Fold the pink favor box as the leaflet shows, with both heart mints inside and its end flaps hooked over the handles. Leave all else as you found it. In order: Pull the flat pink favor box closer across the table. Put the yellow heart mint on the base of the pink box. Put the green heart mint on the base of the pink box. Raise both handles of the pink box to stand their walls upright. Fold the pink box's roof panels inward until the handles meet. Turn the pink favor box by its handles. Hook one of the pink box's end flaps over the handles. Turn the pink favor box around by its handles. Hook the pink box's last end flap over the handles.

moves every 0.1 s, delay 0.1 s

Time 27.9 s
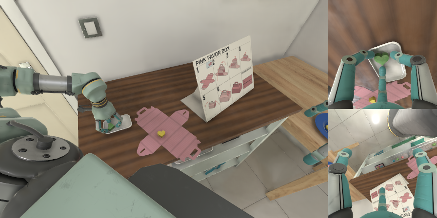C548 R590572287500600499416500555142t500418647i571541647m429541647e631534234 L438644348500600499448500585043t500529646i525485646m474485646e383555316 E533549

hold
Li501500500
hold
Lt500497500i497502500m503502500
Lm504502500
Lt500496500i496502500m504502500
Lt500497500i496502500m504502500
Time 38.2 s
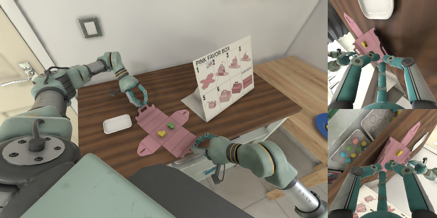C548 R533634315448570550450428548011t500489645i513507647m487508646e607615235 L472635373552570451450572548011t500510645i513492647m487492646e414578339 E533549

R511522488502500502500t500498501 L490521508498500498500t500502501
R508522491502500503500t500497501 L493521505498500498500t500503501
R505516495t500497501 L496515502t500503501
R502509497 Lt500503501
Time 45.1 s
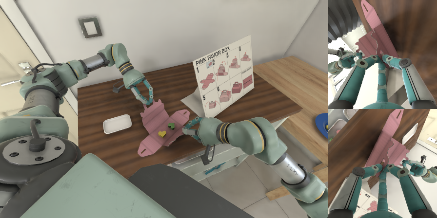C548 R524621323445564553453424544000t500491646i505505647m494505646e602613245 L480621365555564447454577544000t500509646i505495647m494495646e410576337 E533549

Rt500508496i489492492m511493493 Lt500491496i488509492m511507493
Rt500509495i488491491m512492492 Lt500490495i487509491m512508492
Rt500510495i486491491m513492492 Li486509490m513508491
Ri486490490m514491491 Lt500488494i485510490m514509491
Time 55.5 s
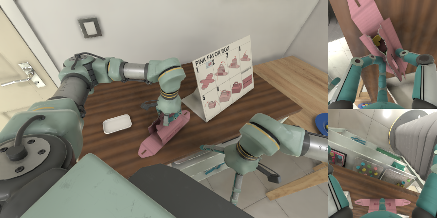C548 R556633293500600500404500472142t500392627i595555629m404555628e617569259 L504627342500600500427500569014t500533644i505500638m494500638e434571349 E533549

Lt500485495i478508489m522508489
L500498499t500488496i477508488m523508488
Lt500491497i474508484m526508484
Lt500491497i473509482m528509482
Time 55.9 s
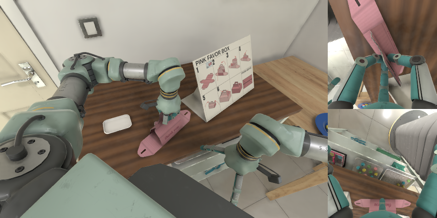C548 R556633292501600500404500472142t500392627i595555629m404555628e617569259 L504626342500600500427500569007t500521641i504505641m495505641e434571349 E533549

Lt500489496i471509481m529509481
Lt500488495i470509479m530509479
Lt500487494i469509477m531509477
L501500498t500486494
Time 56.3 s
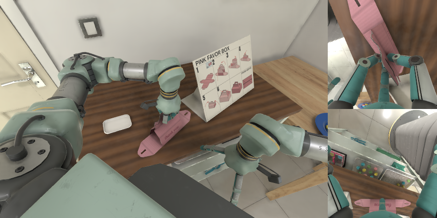C548 R556633292500600500404500472142t500392627i595555629m404555628e617569259 L504626342500600500427500569009t500521643i504507644m495506644e434571349 E533549

Lt500488495i470508478m531508478
Lt500489495i471507480m529507480
Lt500491496i473507482m527506482
Lt500493497i475505485m525505485
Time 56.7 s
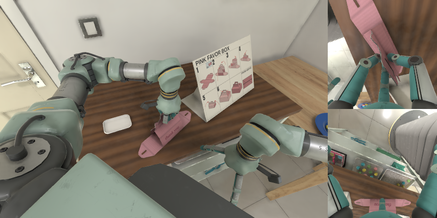C548 R556633292500600500404500472142t500392627i595555629m404555628e617569259 L504627342500600500427500569009t500521643i504507645m495506645e435571349 E533549

Lt500495499i478504488m523504488
L500501498t500497499i481502490m520502490
L500504498t500498500i483500492m518501492
L500506498t500499500i486499494m515499494
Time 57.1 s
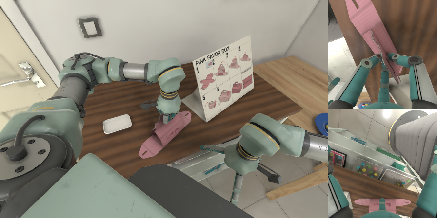C548 R556633292500600500404500472142t500392627i595555629m404555628e617569259 L504627342500600500427500569009t500522644i505506646m495506647e435571349 E533549

L500507498t500502501i488498496m513498495
L500508499t500503501i490498496m511498496
L500508499t500504501i491498496m510498496
L500509499t500504502i492498497m509499497
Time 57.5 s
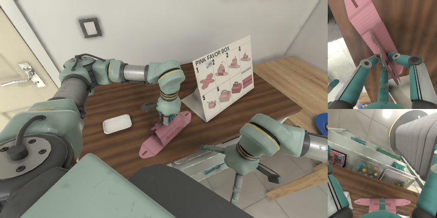C548 R556633293500600500404500472142t500392627i595555629m404555628e617569259 L504629342500600500427500569008t500524645i505503648m494503648e434572348 E533549

L500509498m508499497
L500510498t500502501i492499497
L501509498t500501500i494498497m505498497
L501507498i505492497m494492497
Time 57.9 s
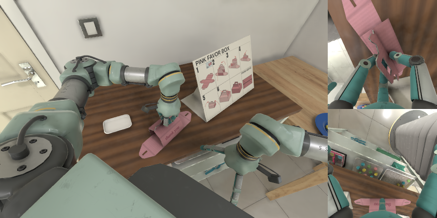C548 R556633293500600500404500472142t500392627i595555629m404555628e617569259 L504631342500600500427500569011t500528646i506501648m494501649e435574348 E533549

L501505498500501500500i505492498
Lt500496499i501496497m499496497
Lt500490498i493503495m507503495
Lt500490497i492505494m509505494
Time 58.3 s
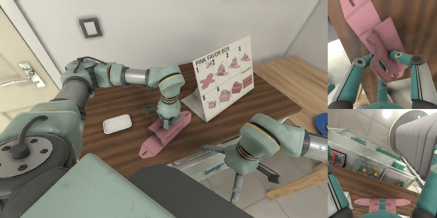C548 R556633293501600500404500472142t500392627i595555629m404555628e617569259 L504632342499600501428499569016t500529646i508495645m491495645e435574348 E533549

Lt500490497i492505495m509505495
Lt500492497i492504495m508504495
Li489505495m512505495
L502501496i480510494m520510494
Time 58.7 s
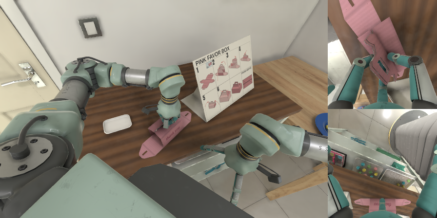C548 R556633293500600500404500472142t500392627i595555629m404555628e617569259 L504632342500600501428499569006t500522644i506499643m494499643e435574348 E533549

L504501495t500498500i483508496m518508496
L505501493t500502501i488504498m512504498
L506500492i486501495m513502495
L507500492t500499499i484500493m514501493
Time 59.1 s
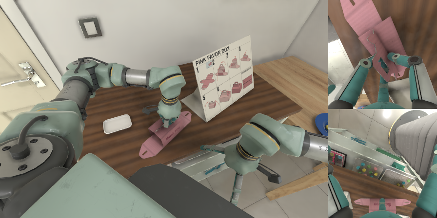C548 R556633293501600500404500472142t500392627i595555629m404555628e617569259 L505633341500600501428499569008t500523645i506504647m495504647e436575348 E533549

L506500492t500497499i483501492m516502492
hold
Lt500499500i486499494m513501494
Lt500502501i487498495m511500495
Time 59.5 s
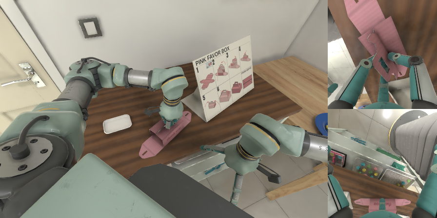C548 R556633293500600500404500472142t500392627i595555629m404555628e617569259 L507632340500600501428499569008t500523644i505504647m495504647e438575349 E533549

Lt500503501i489498496m510499496
Lt500503501i491498497m509498497
Lt500503501i492498497m508498497
hold
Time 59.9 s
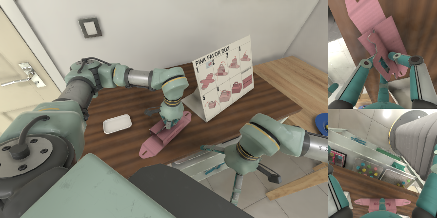C548 R556633293500600500404500472142t500392627i595555629m404555628e617569259 L507632339500600501428499569009t500525645i505503648m494503648e438575349 E533549

L500501498t500502501i493498498m507498498
Lt500502501
hold
hold
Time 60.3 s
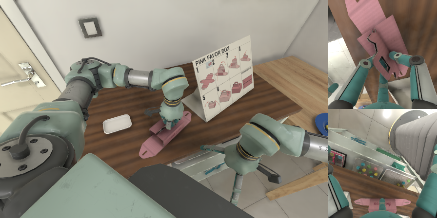C548 R556633293500600500404500472142t500392627i595555629m404555628e617569259 L507632339500600501428499569010t500527646i506501649m494501649e438575349 E533549

hold
hold
hold
R501500498 L501501498499499500500t500496499i487504493m513504493
R501501498 L501502497t500495499
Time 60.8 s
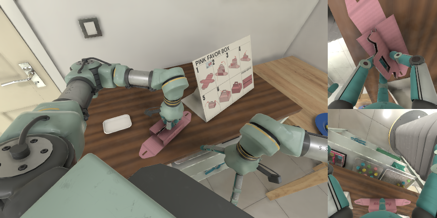C548 R556633293500600500404500472142t500392627i595555629m404555628e617569259 L507632339500600501428499569010t500528646i506500649m494500649e438575349 E533549

R502503498
R503505498499500499500 Lt500497499
R505508497 L500502498
R506511497 L500500498
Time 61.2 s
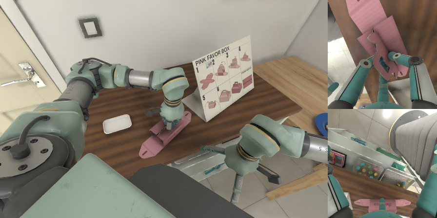C548 R557635292501600500404501472142t500392627i595555629m404555628e617569259 L507633339500600500428500569008t500524645i506502648m494502648e438575349 E533549

R506513496499500499500 L500490498
R506514497498500498500 L500477498499501500500
R505513498 L499466498500507500500
R503513499498500498500 L498461498500517500500
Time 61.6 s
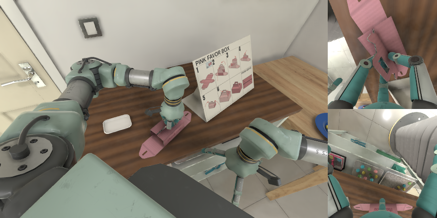C548 R559639291502600498404501472142t500392627i595555629m404555628e617571258 L507630339500600500428500569008t500524645i506502648m494502648e438573349 E533549

R501511500 L497462497500533499500
R499510502499500498500 L495467496500549500500t500498500i486503493m514503493
R497508503 L494475496500562500500t500498499
R496507504 L492483497500571500500i485503492m515503492
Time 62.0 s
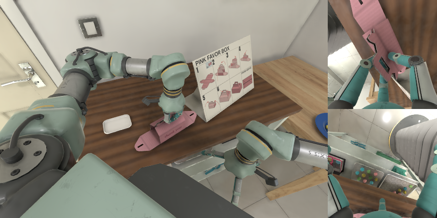C548 R559642292504600496404503472142t500392627i595555629m404555628e616573259 L506619338500600500455500589008t500524645i505502648m495502648e437564350 E533549

R496505503499500499500 L492489498500576500500t500497499i484504491m516504491
R496503502 L491494499500578500500t500496499i483504491m517504491
L493496500500571500500
L494498501500559500500i483504490m517504490
